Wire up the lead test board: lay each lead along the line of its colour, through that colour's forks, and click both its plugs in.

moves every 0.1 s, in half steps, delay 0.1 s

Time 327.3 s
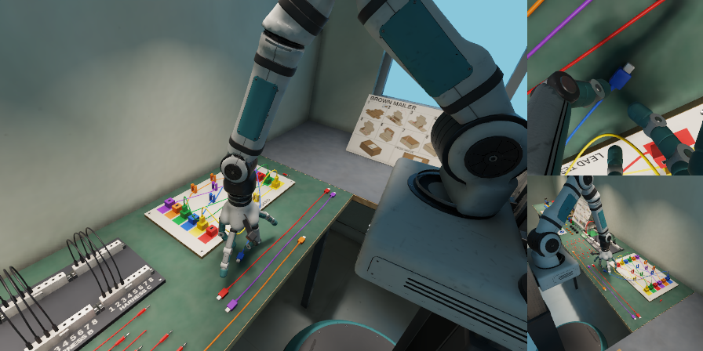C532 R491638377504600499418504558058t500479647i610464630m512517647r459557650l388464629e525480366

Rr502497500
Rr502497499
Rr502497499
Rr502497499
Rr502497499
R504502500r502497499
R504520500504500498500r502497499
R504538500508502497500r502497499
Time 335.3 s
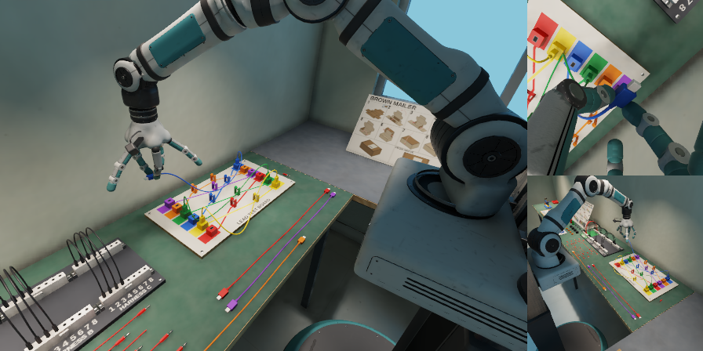C532 R430598398500600500438500579042t500486646i610464630m507514648r466547647l388464629e518489369

hold
hold
R504498500
hold
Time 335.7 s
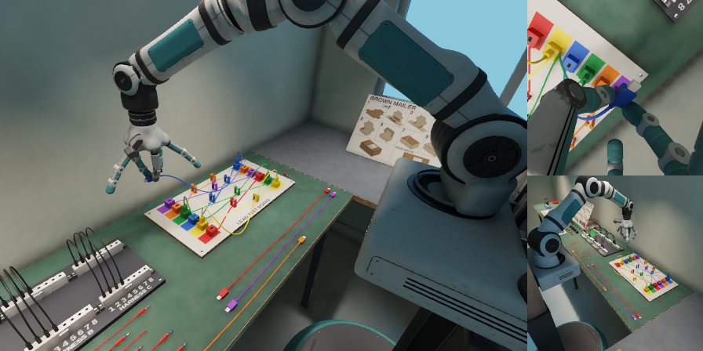C532 R430599398500600500438500579042t500486646i610464630m507514648r466547647l388464629e517491369

hold
R515510495
R523526492
R519538492
R510542497
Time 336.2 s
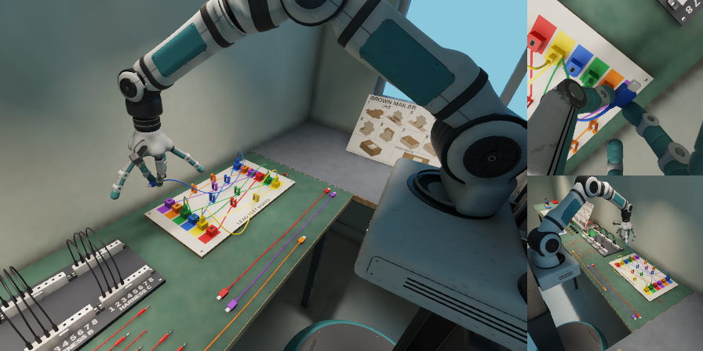C532 R432603397500600500438500579042t500486646i610464630m507514648r466547647l388464629e517490369

R504538498
R504528500
R504512500
R504502500
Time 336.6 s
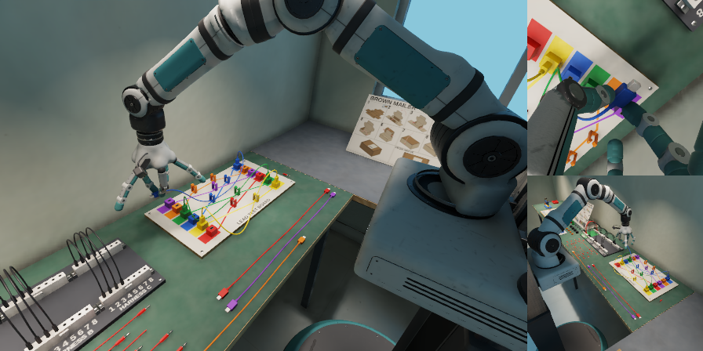C532 R433611397500600500438500579042t500486646i610464630m507514648r466547647l388464629e516494369

hold
hold
R496504524
R487510549500504500500
R481516568500508500500
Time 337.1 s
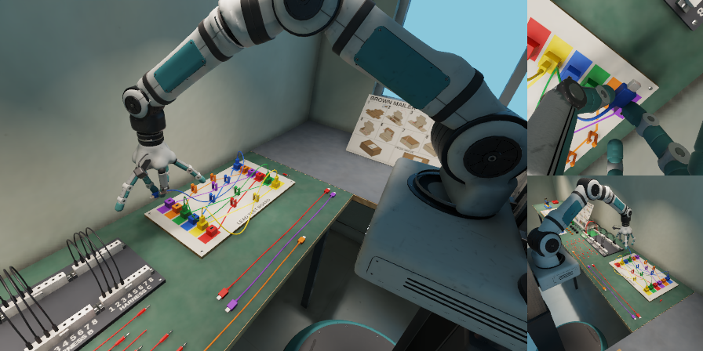C532 R432611398500600500438500579042t500486646i610464630m507514648r466547647l388464629e515495370

R478520578500508500500
R478532576500508500500
R481546566500508502500
R490564539
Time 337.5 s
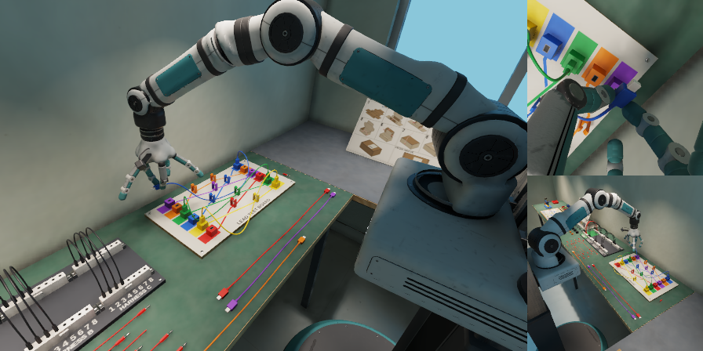C532 R427617414501600500443501582042t500486646i610464630m507514648r466547647l388464629e511509378

R498574516
R502564502
R502548500
R502524498
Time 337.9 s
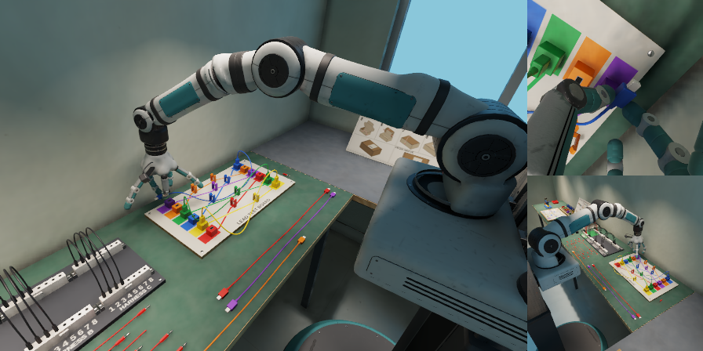C532 R425632419500600499445501583042t500486646i610464630m507514648r466547647l388464629e509523382

hold
hold
hold
hold
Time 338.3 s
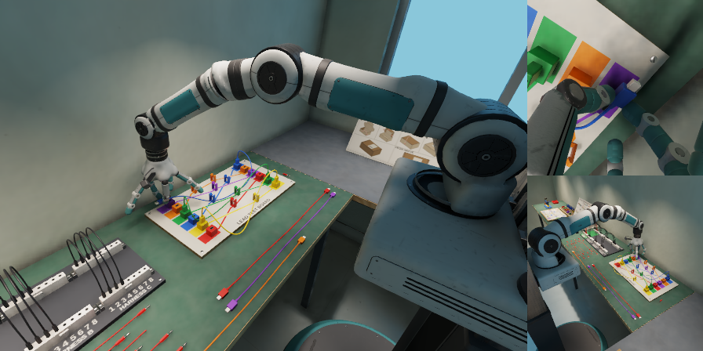C532 R425635419500600500445500583042t500486646i610464630m507514648r466547647l388464629e508525382

hold
R502508500500502500500t500495500m499492496
R502518500500504500500t500493500m499489494
R504520500t500492500m499487493
R504514500t500497500m498489494
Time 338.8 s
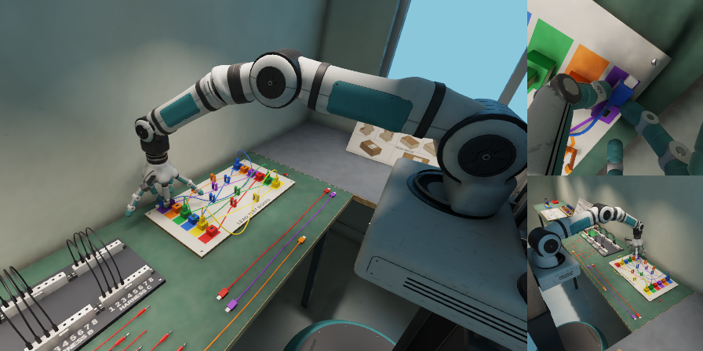C532 R425638419500600500446500584043t500480647i610464630m508508645r466547647l388464629e508527382

R504510500t500504499m497494497
R502506500t500512498m495500501
R502506500
R502506500
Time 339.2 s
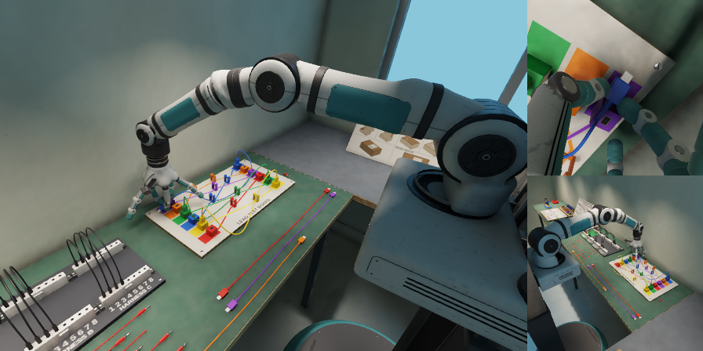C532 R425640419500600500446500584042t500480648i610464630m507507646r466547647l388464629e508529382

Rt500504498m501503500
Rt500505497m502503500
Rt500507496m504504500
Rt500507496m502501499
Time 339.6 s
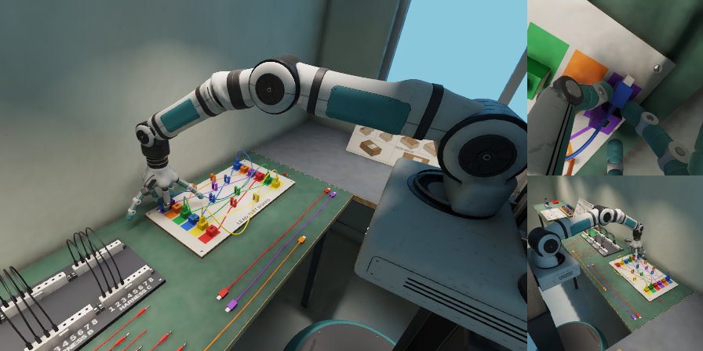C532 R425641419500600500446500584043t500484647i610464630m508512647r466547647l388464629e508530382

Rm501498498
Rt500502499m498493498
hold
hold
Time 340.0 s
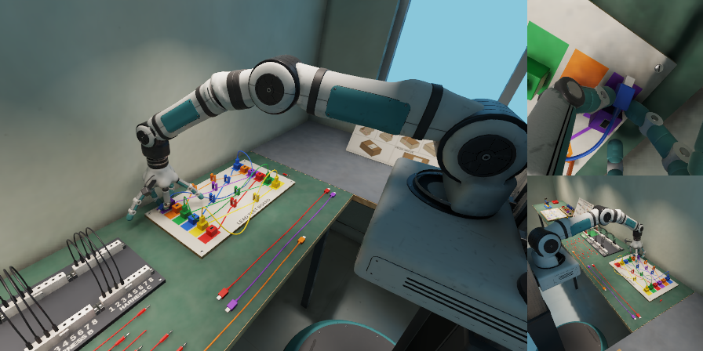C532 R425641419500600500446500584042t500487645i610464630m510513647r466547647l388464629e508530382

hold
R504498498
hold
Rt500496503m495495498
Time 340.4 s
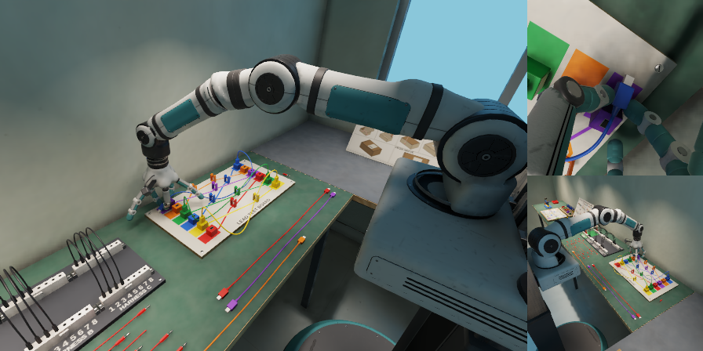C532 R425641419500600500446500584042t500486645i610464630m510512648r466547647l388464629e508530382

R504498500t500494504m493493497
Rt500494504m492492496
Rt500498501m492492495
Rt500503498m495494496
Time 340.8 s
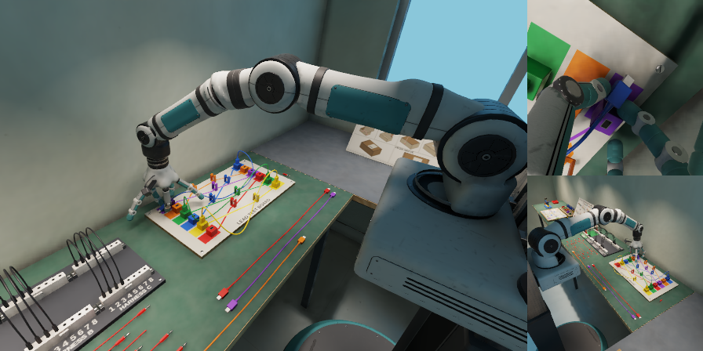C532 R426641419500600500446500584042t500479650i610464630m504507646r466547647l388464629e508530382

Rt500509493m499498497
hold
Rt500507497m506504502
Rt500508498m509504503
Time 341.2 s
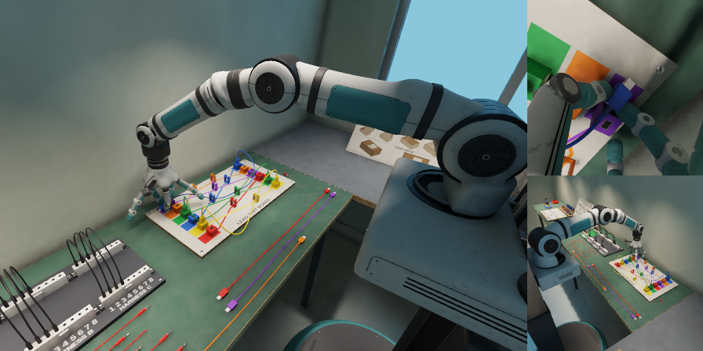C532 R426641419500600500446500584041t500482646i610464630m504509645r466547647l388464629e508530382

Rt500509499m510503504
Rt500508499m508500502
Rt500504500m501495500
Rt500499500m494492497
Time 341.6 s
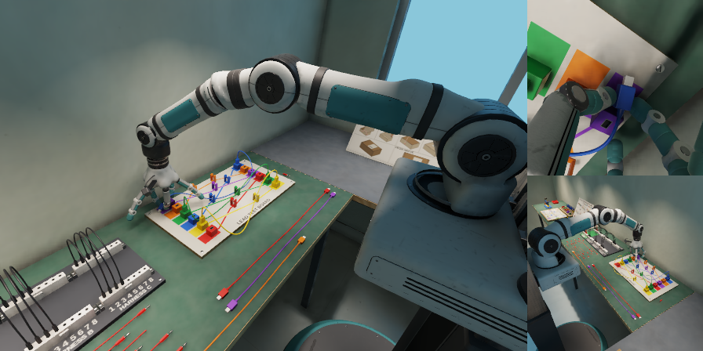C532 R426641419500600500446500584044t500489646i610464630m515514650r466547647l388464629e508530382

hold
hold
hold
hold
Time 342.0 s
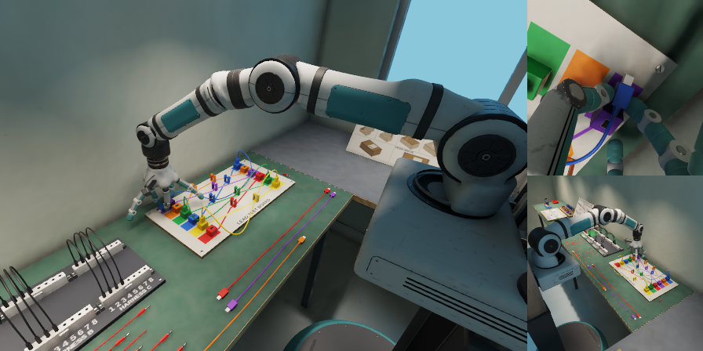C532 R425641419500600500446500584043t500485647i610464630m512511649r466547647l388464629e508530382

R504492502500516500500
R504488502500532500500t500498499
R502490502500524500500t500497498
hold
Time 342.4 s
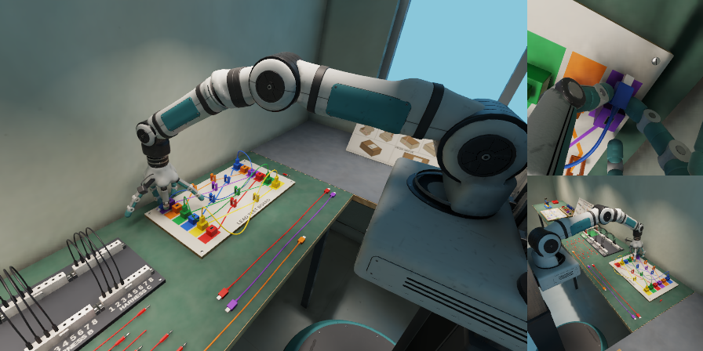C532 R426640419500600500459500591044t500483647i610464630m511510649r466547647l388464629e508529382

Rt500499497
Rt500502499
Rt500505500
Rt500510500m493495496
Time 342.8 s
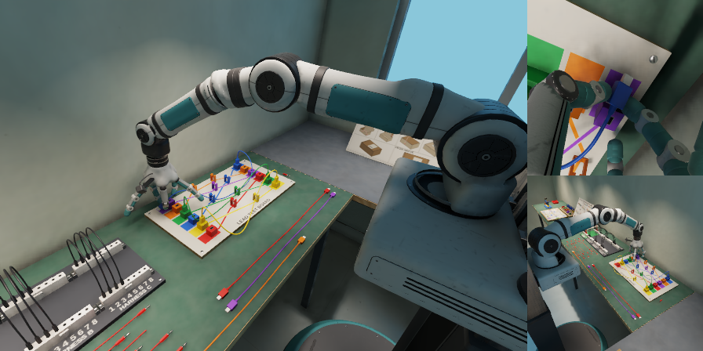C532 R425640419500600500460500592044t500481645i610464630m510509648r466547647l388464629e508529382

Rt500512499m488489491
Rt500512498m489488491
R504498500t500513498
Rt500514496
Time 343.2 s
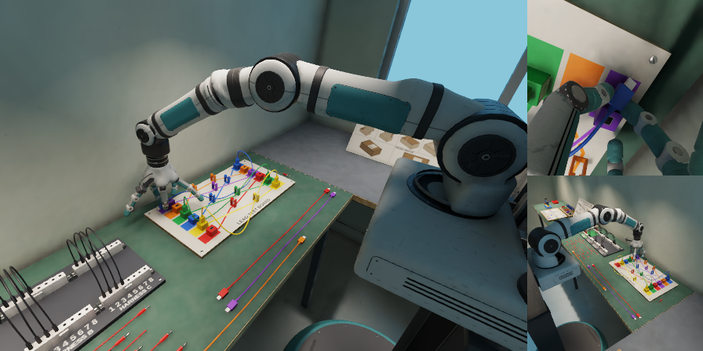C532 R425640419500600500460500591041t500485649i610464630m507511648r466547647l388464629e508529382

Rt500519492
Rt500521487
hold
hold
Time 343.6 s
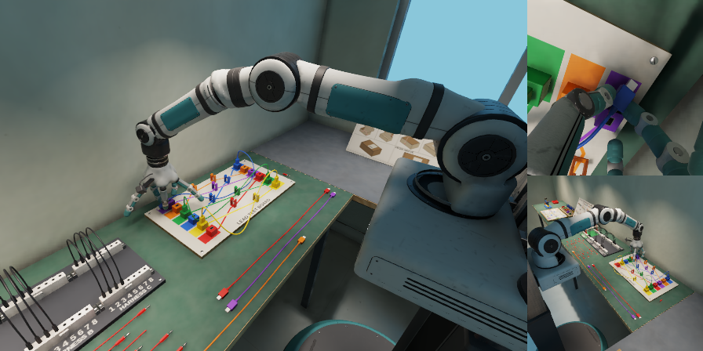C532 R426640419500600500459500591040t500489649i610464630m508514649r466547647l388464629e508529382

hold
hold
hold
R504488496
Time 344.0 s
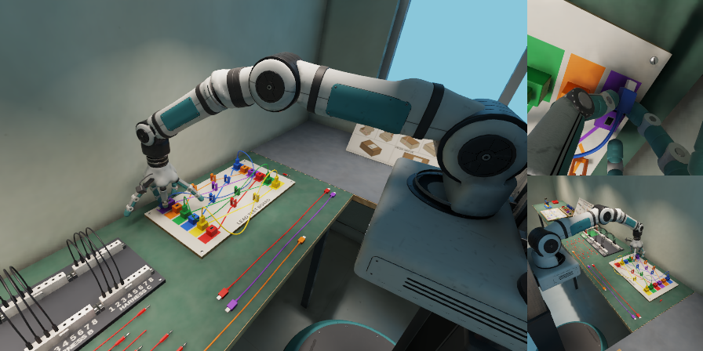C532 R426640419500600500459500591040t500493646i610464630m509517651r466547647l388464629e508529382

R507476493
R512466499
R517462510
R526468525
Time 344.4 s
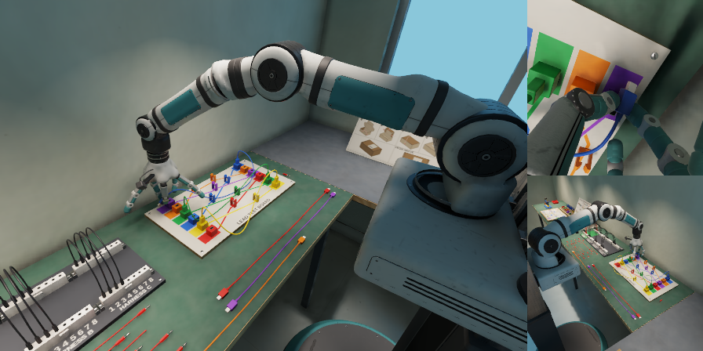C532 R427635419500600500460500591040t500494646i610464630m508518651r466547647l388464629e508524382

R534478536
R538488540
R536496538
R527504529
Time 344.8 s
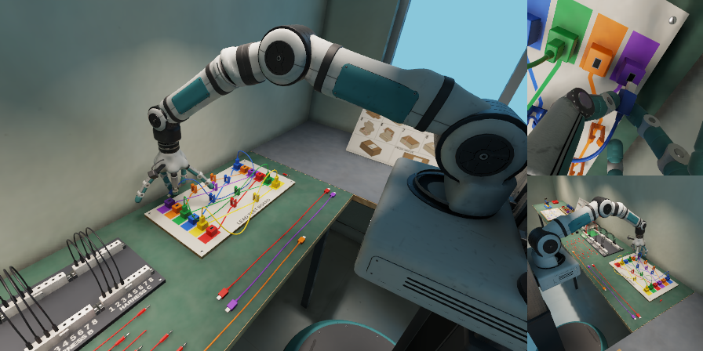C532 R434631426500600500460500591040t500494646i610464630m508518651r466547647l388464629e512517385

R520510518
R511508507
hold
R502498500
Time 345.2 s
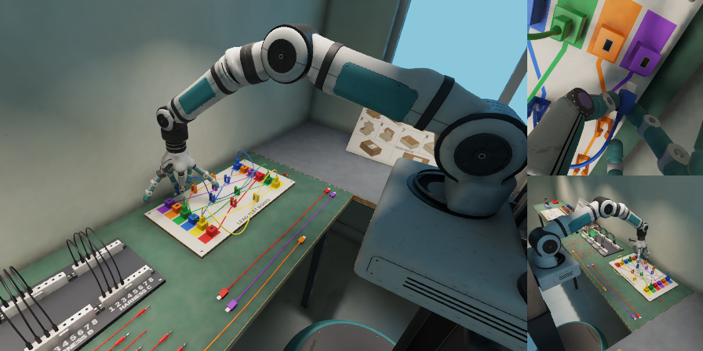C532 R437633430500600500460500591040t500494646i610464630m508518651r466547647l388464629e513517387

hold
R502500502500496500500
R499512506500476500500
R497524512500458500500
R497526508500470500500
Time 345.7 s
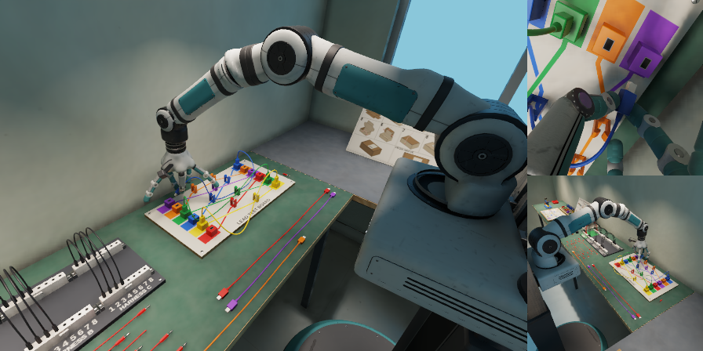C532 R436634430500600500453500588040t500494646i610464630m508518651r466547647l388464629e513518388

R500520502
R498508496500498502500
R499502494
R499498494
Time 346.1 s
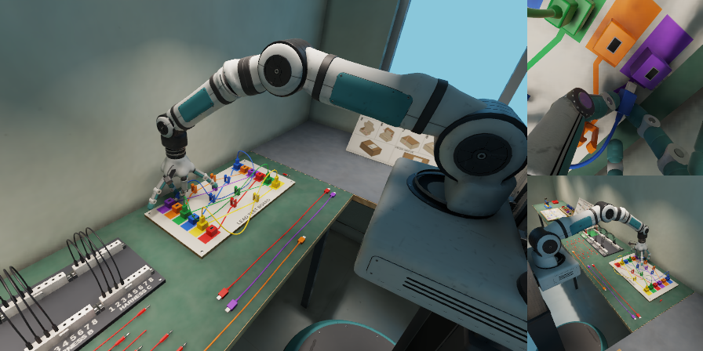C532 R435639431500600500441500581040t500494646i610464630m508518651r466547647l388464629e512523388

R497496494
R495490493
R497484492
R495484489
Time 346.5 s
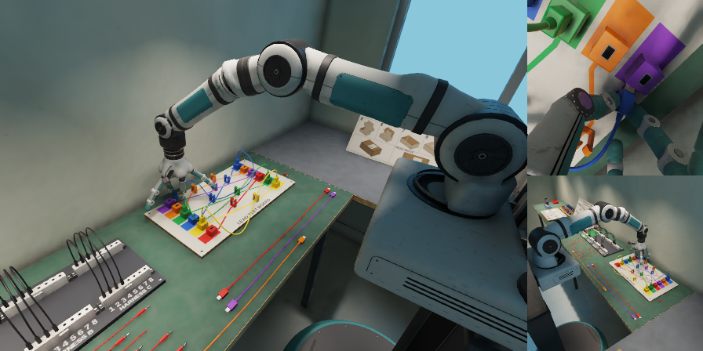C532 R434638430500600500441500581040t500494646i610464630m507519651r466547647l388464629e512523388

R495486489
R493488487
R493490487
R493494489
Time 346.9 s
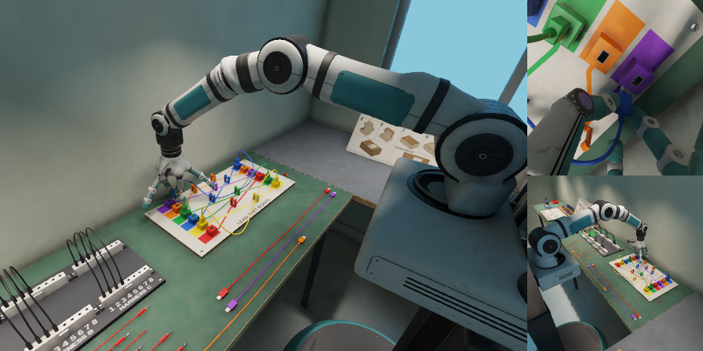C532 R433636428500600500441500581040t500495645i610464630m506520650r466547647l388464629e511521386

R497496492
R500498496
R502496500500498500500
R506478505500486502500
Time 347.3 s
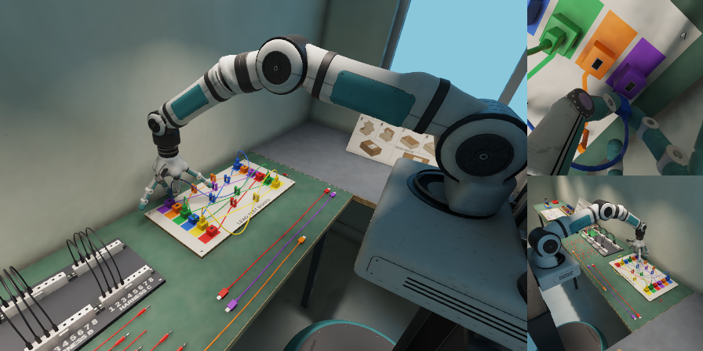C532 R432635426500600500441500581040t500495645i610464630m505520650r466547647l388464629e511521385

R509456509502472504500
R509434509503454506500
R512430505503440508500
R519440496501432510500
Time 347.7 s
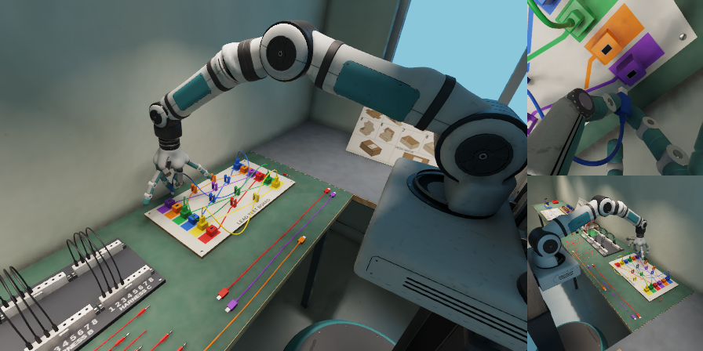C532 R433627427497600501425497566040t500495645i610464630m505520650r466547647l388464629e513513385

R530458487501432508500
R540478478501432508500
R549492471499432510500
R554498467495432510500
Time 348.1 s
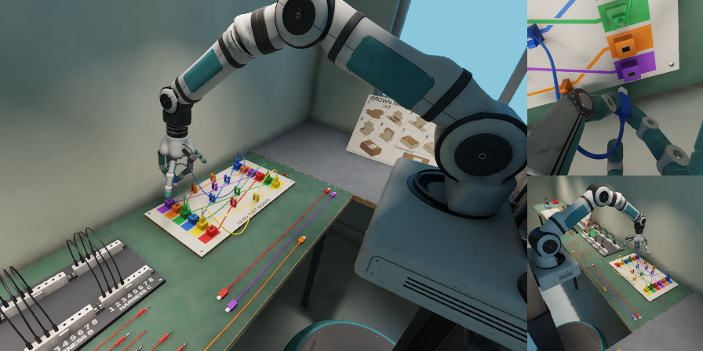C532 R438618424490599499403490521040t500495645i610464630m505520650r466547647l388464629e519499384

R553498469495432508500
R553498469495432508500
R551498471495434508500
R543498474495444506500
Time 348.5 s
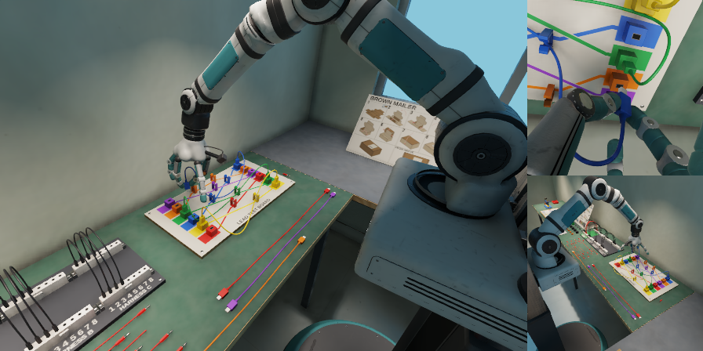C532 R449618417486598490406483471040t500495645i610464630m505520650r466547647l388464629e525490384

R532498479496458504500
R519498488498476504500
hold
hold
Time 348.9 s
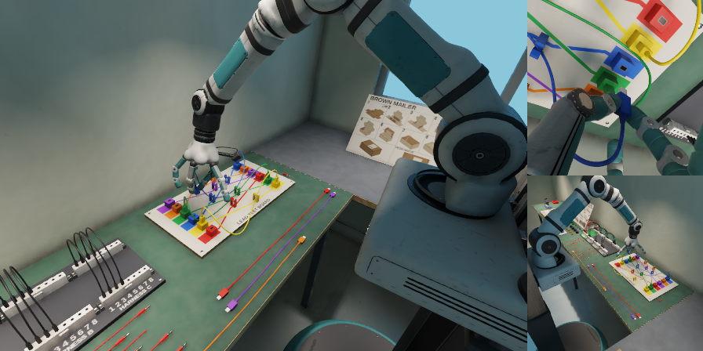C532 R456618412487598483420479443040t500495645i610464630m505520650r466547647l388464629e527486384

hold
R502522498508492505500
R500544496513484509500
R499554492515482512500
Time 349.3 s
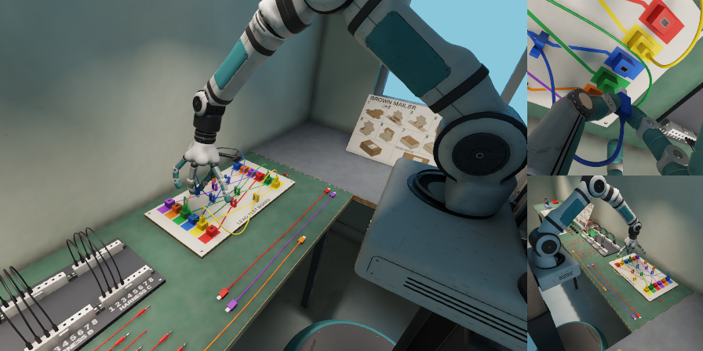C532 R456620412485598484422479441040t500495645i610464630m505520650r466547647l388464629e527487384

R495552487515486512500
R492542481509492507500
R486526478504496502500
R490512485
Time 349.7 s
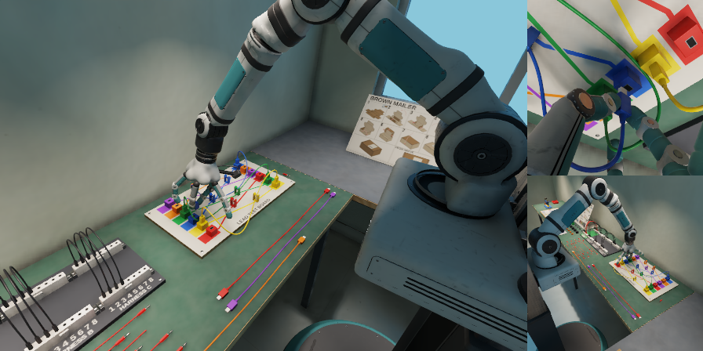C532 R454631410480598492430480431040t500495645i610464630m505520650r466547647l388464629e523491383

hold
hold
hold
R504496498505500511500
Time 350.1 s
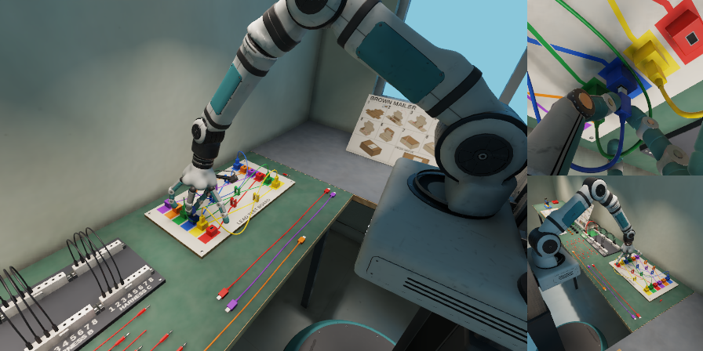C532 R453633408480598492431480430040t500495645i610464630m505520650r466547647l388464629e522492382

R506498499508500517500
hold
R504500500502500504500
R502500502
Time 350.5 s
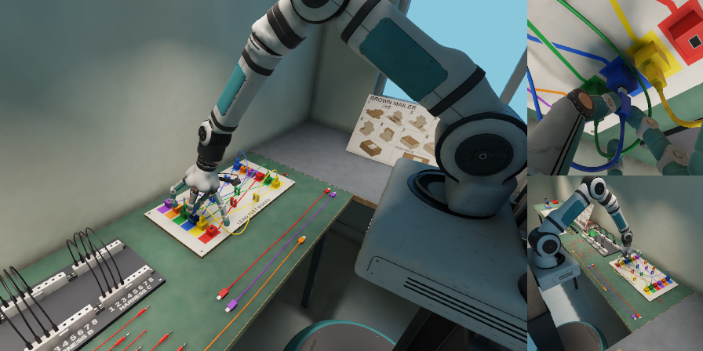C532 R453633407473596496433478430040t500495645i610464630m505520650r466547647l388464629e523490381

R504502500
R502502500
R502502500
hold
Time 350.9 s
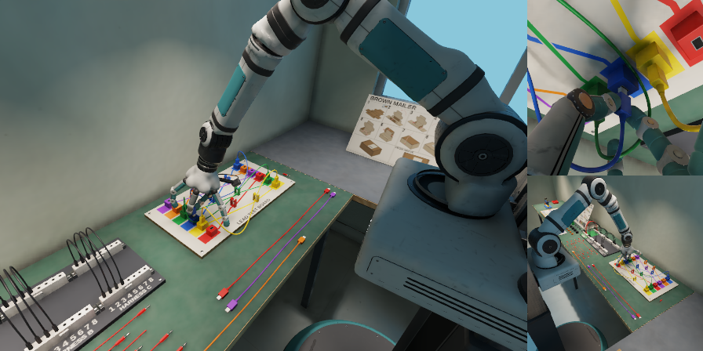C532 R453634408472596496433477430040t500495645i610464630m505520650r466547647l388464629e523490382

R504500500
hold
hold
hold
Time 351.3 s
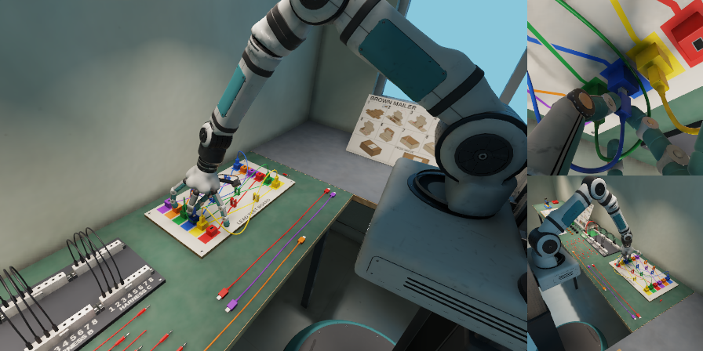C532 R453634408472596496433477430040t500495645i610464630m505520650r466547647l388464629e523491382

hold
R502496500
hold
R500496498
hold
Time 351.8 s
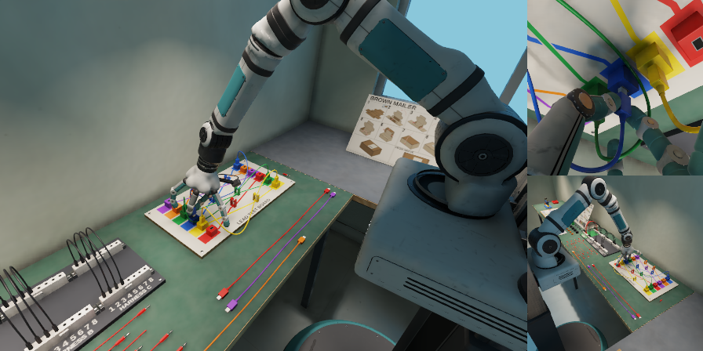C532 R453634408472596496433477430040t500495645i610464630m505520650r466547647l388464629e523491382

hold
R502500500
R502502500
R502502500
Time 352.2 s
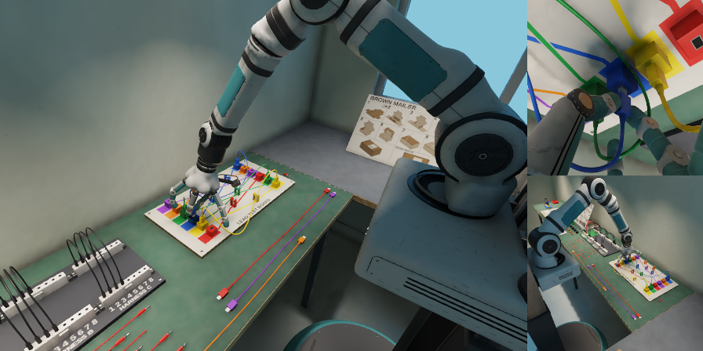C532 R453634407472596496433477430040t500495645i610464630m505520650r466547647l388464629e523491381

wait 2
R504502500
R504504498
R504504498
R504504500
